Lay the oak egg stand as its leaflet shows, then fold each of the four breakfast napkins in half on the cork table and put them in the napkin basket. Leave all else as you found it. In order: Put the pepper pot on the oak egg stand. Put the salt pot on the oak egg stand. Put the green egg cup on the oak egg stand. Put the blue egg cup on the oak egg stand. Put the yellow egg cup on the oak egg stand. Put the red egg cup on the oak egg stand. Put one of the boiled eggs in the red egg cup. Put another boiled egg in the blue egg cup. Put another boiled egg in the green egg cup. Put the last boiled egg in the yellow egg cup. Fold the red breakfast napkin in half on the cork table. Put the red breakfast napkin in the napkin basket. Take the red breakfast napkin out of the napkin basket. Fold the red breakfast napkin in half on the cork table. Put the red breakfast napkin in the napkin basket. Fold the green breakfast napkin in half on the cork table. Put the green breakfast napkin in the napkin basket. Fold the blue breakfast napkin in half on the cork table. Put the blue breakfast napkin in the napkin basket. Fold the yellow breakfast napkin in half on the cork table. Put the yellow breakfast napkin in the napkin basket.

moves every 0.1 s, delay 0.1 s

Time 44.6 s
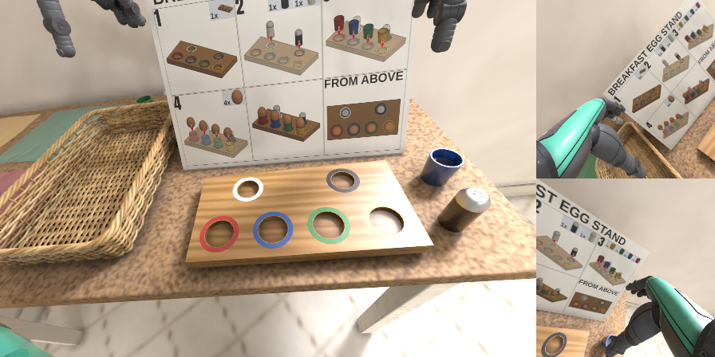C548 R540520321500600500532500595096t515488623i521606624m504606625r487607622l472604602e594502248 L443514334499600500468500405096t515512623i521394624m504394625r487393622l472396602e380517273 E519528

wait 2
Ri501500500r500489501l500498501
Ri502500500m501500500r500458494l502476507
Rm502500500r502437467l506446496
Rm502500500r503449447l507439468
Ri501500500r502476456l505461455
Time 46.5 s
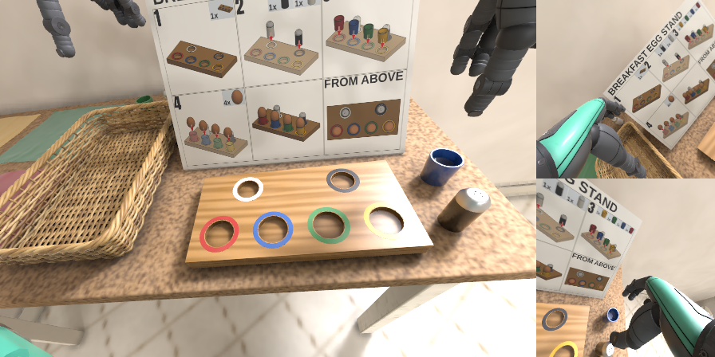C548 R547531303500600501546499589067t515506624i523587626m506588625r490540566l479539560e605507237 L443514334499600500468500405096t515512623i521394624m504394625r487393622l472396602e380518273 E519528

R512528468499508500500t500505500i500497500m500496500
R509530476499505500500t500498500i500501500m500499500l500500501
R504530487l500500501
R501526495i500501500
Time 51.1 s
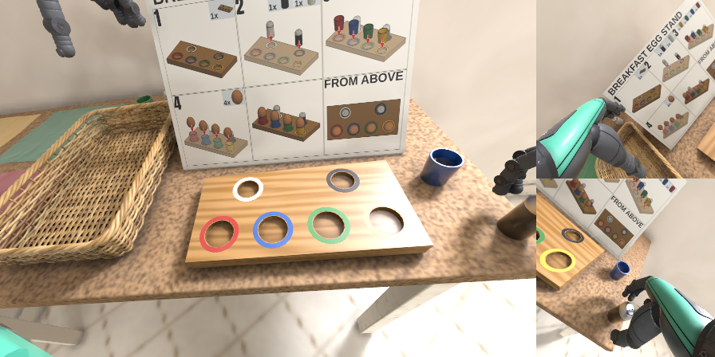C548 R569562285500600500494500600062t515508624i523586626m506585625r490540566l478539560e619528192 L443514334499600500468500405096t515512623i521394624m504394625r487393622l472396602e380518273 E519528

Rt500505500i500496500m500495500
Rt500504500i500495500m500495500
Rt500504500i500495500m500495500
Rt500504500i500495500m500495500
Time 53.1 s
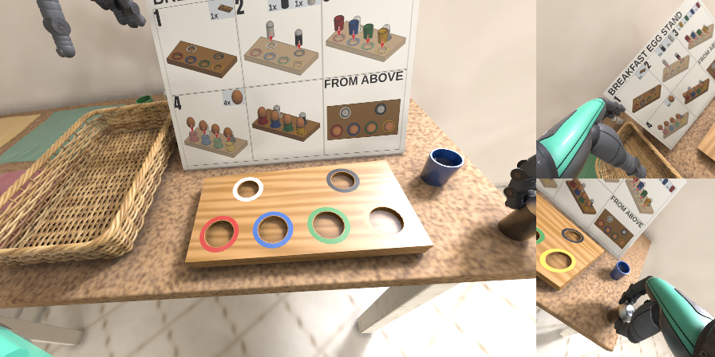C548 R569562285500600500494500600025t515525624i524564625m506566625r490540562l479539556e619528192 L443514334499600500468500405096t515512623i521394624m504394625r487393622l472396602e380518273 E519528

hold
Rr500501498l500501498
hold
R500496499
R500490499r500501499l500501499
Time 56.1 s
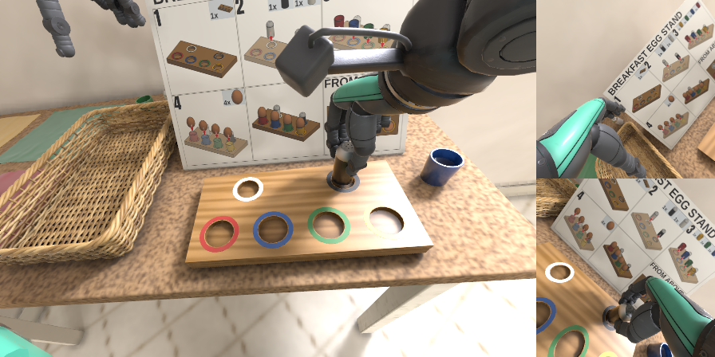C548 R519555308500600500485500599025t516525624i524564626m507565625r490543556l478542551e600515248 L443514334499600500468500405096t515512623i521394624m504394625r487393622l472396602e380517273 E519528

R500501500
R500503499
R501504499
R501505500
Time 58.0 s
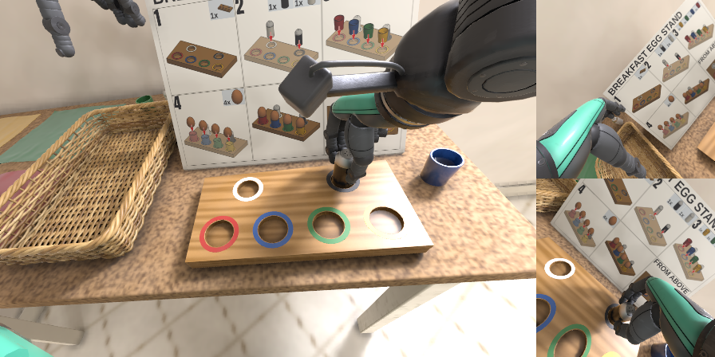C548 R519558308500600500485500599029t516522624i524566625m507567625r490543556l478542551e600517248 L443513334499600500468500405096t515512623i521394624m504394625r487393622l472396602e380517273 E519528

Rt500488500i499515500m500514500r500498506l501498505
Rt500493500r500499504l501499503
Rr500498506l501499506
R500497500t500499500r500499505
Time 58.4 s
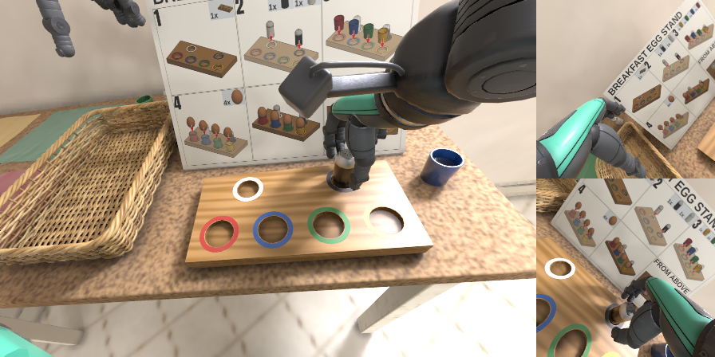C548 R519558308500600500485500599056t515511624i524582626m507582625r490541561l478540555e600517248 L443513334499600500468500405096t515512623i521394624m504394625r487393622l472396602e380517273 E519528

R500490500t500494500i500506500m500506500l500499504
R500482500r500500502l500500502
R500475500r500500501
R506473500e502488494
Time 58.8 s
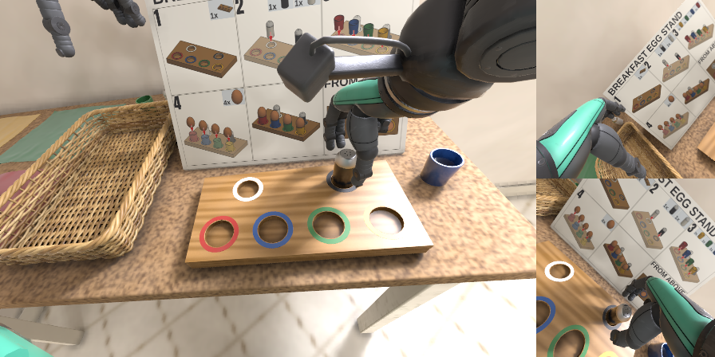C548 R519554308500600500485500599066t515507624i523587626m507587625r490540565l478539559e600516248 L443513334499600500468500405096t515512623i521394624m504394625r487393622l472396602e380517273 E519528

R517473500e507491488
R528480501500501500500e513496482
R535491501500502500500
R539500501500502500500
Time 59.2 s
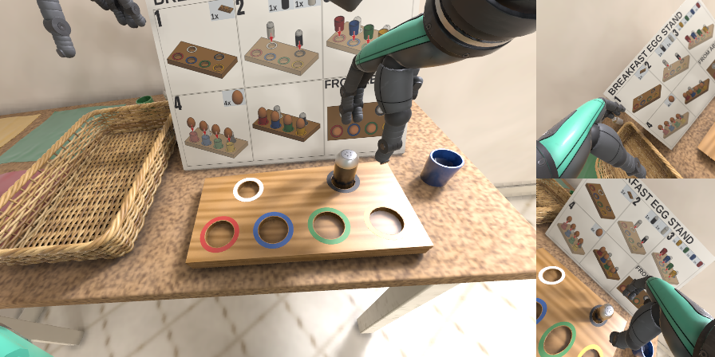C548 R526544309500600500486500599068t515505624i523589625m507589625r490540566l478539560e603512243 L443514334499600500468500405096t515512623i521394624m504394625r487393622l472396602e380518273 E519528

R540502502500502500500
R540502502
R540501501500502500500
R537503501
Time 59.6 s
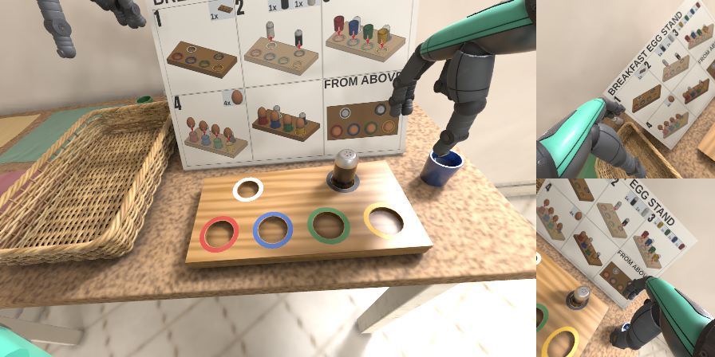C548 R543544309500600500488500599068t515505624i523589625m507589625r490540566l478539560e610516232 L443514334499600500468500405096t515512623i521394624m504394625r487393622l472396602e380518273 E519528

R529508501500501500500
R519512500
R509513500
R502510500
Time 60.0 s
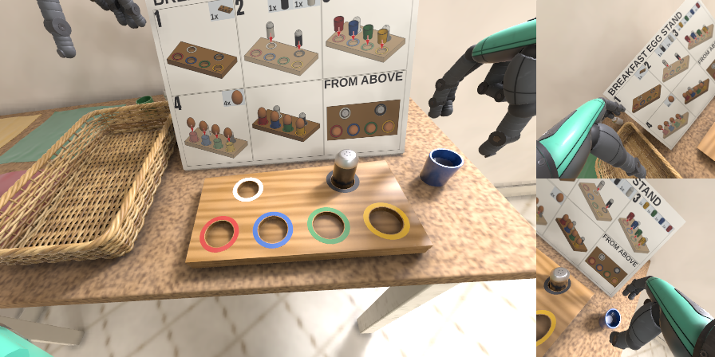C548 R555548309500600500490500599068t515505624i523589625m507589625r490540566l478539560e614520224 L443514334499600500468500405096t515512623i521394624m504394625r487393622l472396602e380518273 E519528

R499505500
hold
R500500499
hold
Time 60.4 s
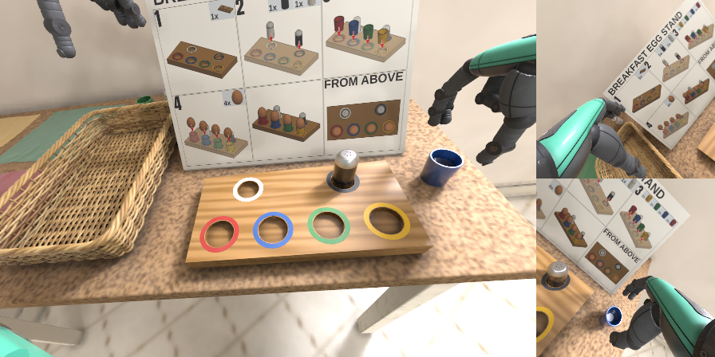C548 R556550309500600500490500599068t515505624i523589625m507589625r490540566l478539560e615522224 L443514334499600500468500405096t515512623i521394624m504394625r487393622l472396602e380518273 E519528

hold
Li501500500r500507501l500501501
Li502500500m501500500r500533498l501518507
Li502500500m502500500r502561474l505549500
Lr502555453l507563474
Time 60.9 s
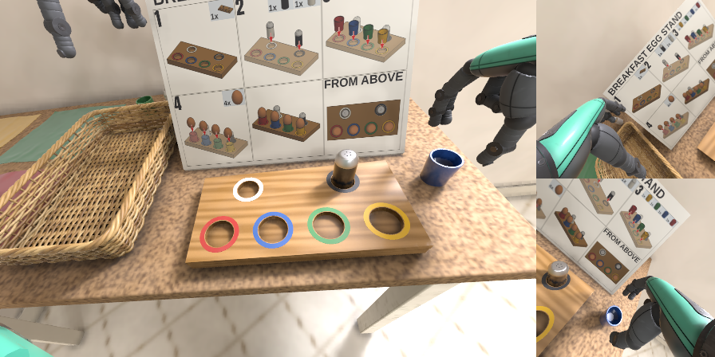C548 R556550309500600500490500599068t515505624i523589625m507589625r490540566l478539560e615522223 L443514334499600500468500405096t515512623i522395624m505394625r487415622l472407607e380518273 E519528

Lr504531452l505543454
Lr502506472l504515459
Lr500501491l500499482
Lr500500494l501500494
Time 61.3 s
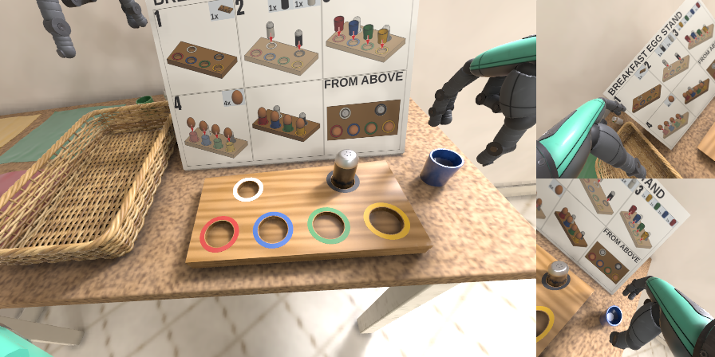C548 R556550309500600500490500599068t515505624i523589625m507589625r490540566l478539560e615522223 L443514334499600500468500405096t515512623i523394624m506394625r490460570l478461564e380518273 E519528

L498500502500501500500t500495501i501508501m500505500r500500496l501500497
L492502505500502500500t500490501i501514501m500511500
L485504509500504500500t500489501i500514501m500512500l500500499
L479505514500505500500t500487500i500512500m500512500
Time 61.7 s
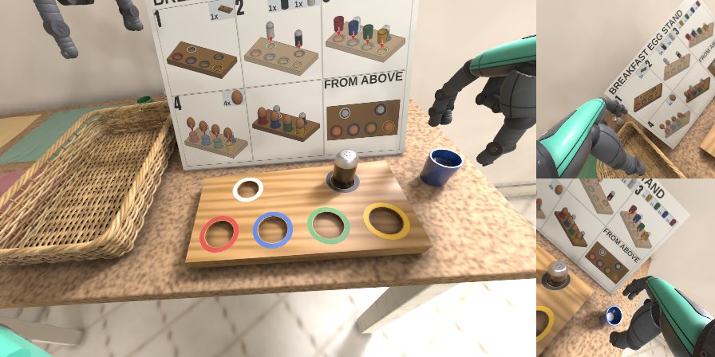C548 R556550309500600500490500599068t515505624i523589625m507589625r490540566l478539560e615522223 L441514335499600500466500406086t515505624i524406626m506401625r490460566l479461560e379518273 E519528

L474507518500506500500t500489500i500504500m500511500
L470508521501508499500t500494500i500504500m500505500
L468509523501509499500i500501500m501500500
L469510526501509500500t500494500i500504500m500501500r500500499l500500499
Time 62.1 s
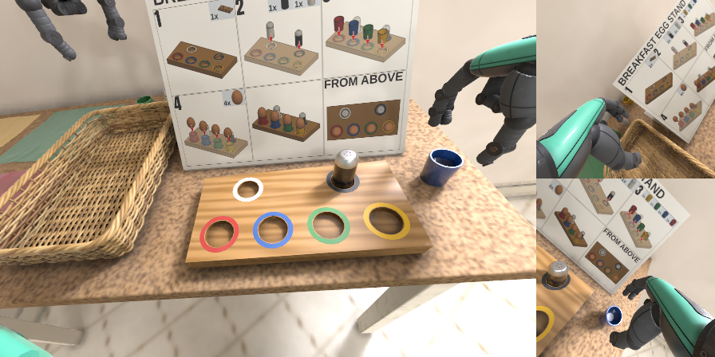C548 R556550309500600500490500599068t515505624i523589625m507589625r490540566l478539560e615522223 L430517344500600500456500410066t515494624i524413626m506412625r490460566l479461560e377521271 E519528

L473512529500509500500t500498500i500501500m500502500r499500500l501500500
L479514532500509500500t500496500i500501500m500503500r500500499
L485516534501508500500t500501500i500499500r500500501
L492517536501507501500
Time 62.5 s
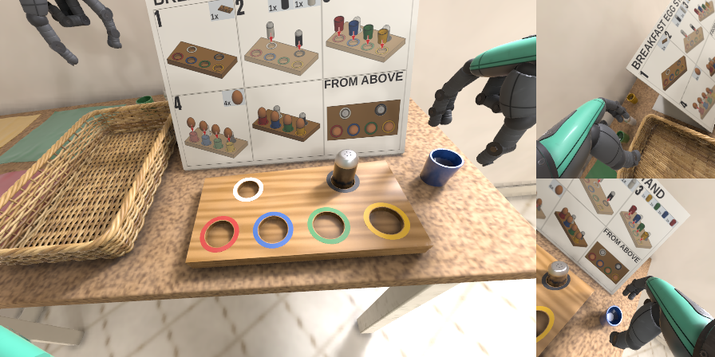C548 R556550309500600500490500599068t515505624i523589625m507589625r490540566l478539560e615522223 L419523357500600499444500417060t515490624i524415626m506414625r490460566l479461560e379522273 E519528

L498517537501506501500t500502500
L505518537501506500500e518493521
L509518536501505500500e521491522
L510517535501505501500
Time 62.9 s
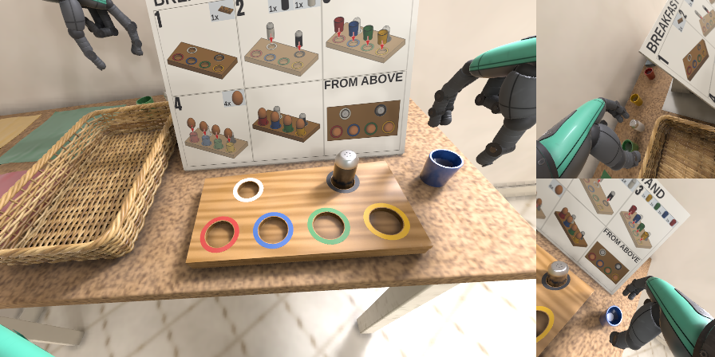C547 R556551309500600500490500599068t515505624i523589625m507589625r490540566l478539560e615522223 L419530371500600499437500422062t515492624i524415626m506414625r490460566l479461560e385520282 E519528

L510519534501505501500
L510523533501505500500
L508526525
L505527514501501500500
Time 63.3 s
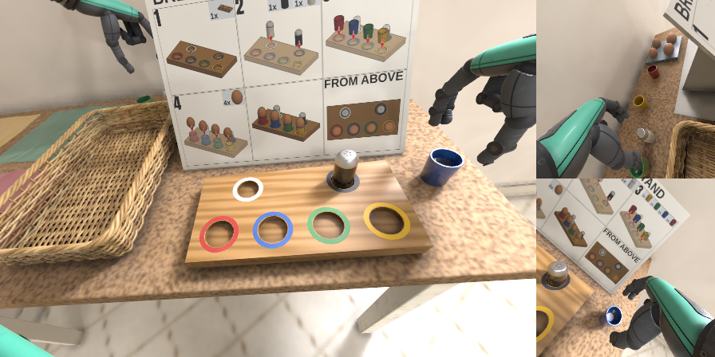C548 R556550309500600500490500599068t515505624i523589625m507589625r490540566l478539560e615522223 L423540387500600500431500428062t515492624i524415626m506414625r490460567l479461560e397518292 E519528

L503525505
L501519501
L500512500
L500505500500500500500
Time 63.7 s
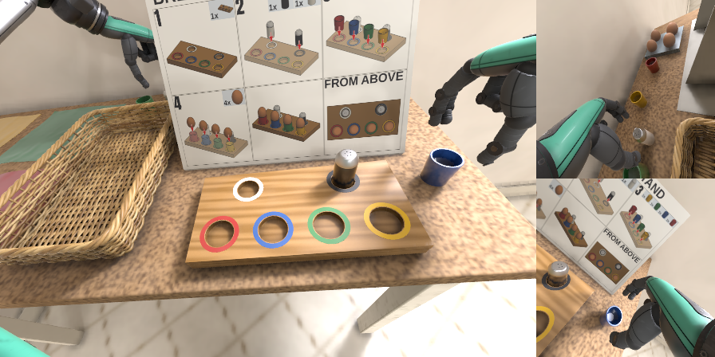C548 R556550309500600500490500599068t515505624i523589625m507589625r490540566l478539560e615522223 L424550390500600500430500428062t515492624i524415626m506414625r490460567l479461560e398522294 E519528

hold
hold
hold
L501502499
L503505499
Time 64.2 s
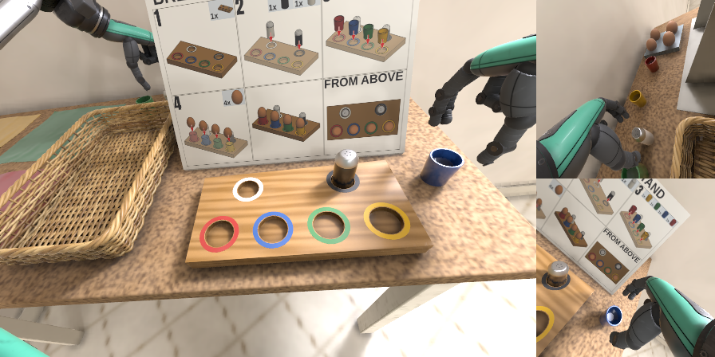C548 R556550309500600500490500599068t515505624i523589625m507589625r490540566l478539560e615522223 L424551390500600500430500428062t515492624i524415626m506414625r490460567l479461560e398522294 E519528

L503508499
L503510498
L502513498
L502515499
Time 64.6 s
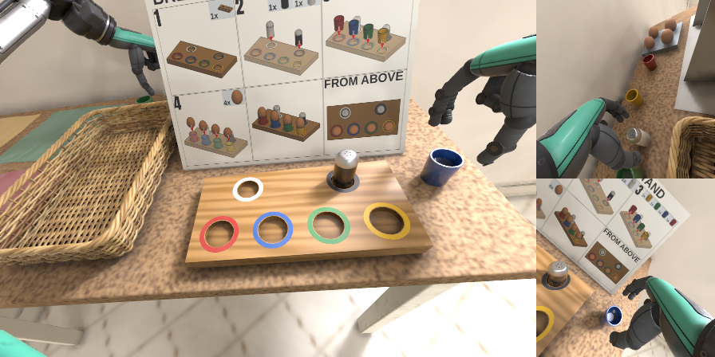C548 R556550309500600500490500599068t515505624i523589625m507589625r490540566l478539560e615522223 L426555389500600500430500428062t515492624i524415626m506414625r490460567l479461560e396524293 E519528

L501514500
L500511500
L499509500
L499506500
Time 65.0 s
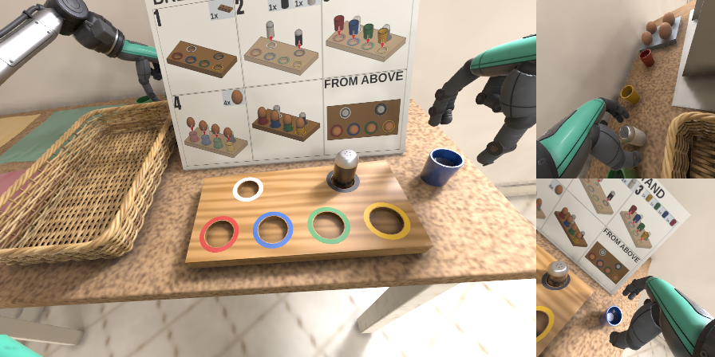C548 R556550309500600500490500599068t515505624i523589625m507589625r490540566l478539560e615522223 L426561389500600500430500428062t515492624i524415626m506414625r490460567l479461560e395526292 E519528

hold
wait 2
L500500499
Lt500497500i500502500m500503500
Lt500495500i500504500m500505500
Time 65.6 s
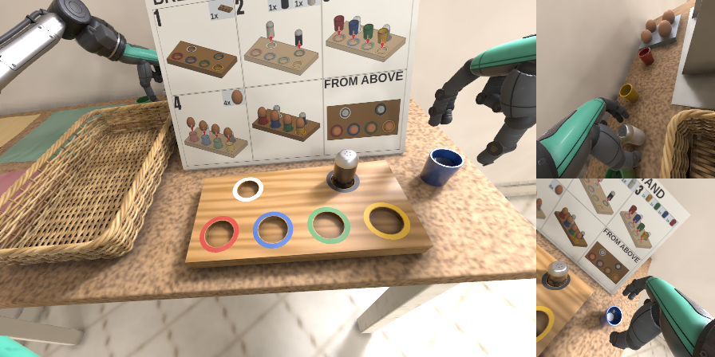C548 R556550309500600500490500599068t515505624i523589625m507589625r490540566l478539560e615522223 L426562389500600500430500428062t515492624i524415626m506414625r490460567l479461560e395527292 E519528

Lt500495500i500504500m500505500
Lt500495500i500505500m500505500
Lt500496500i500505500m500505500
Lt500496500i500505500m500505500
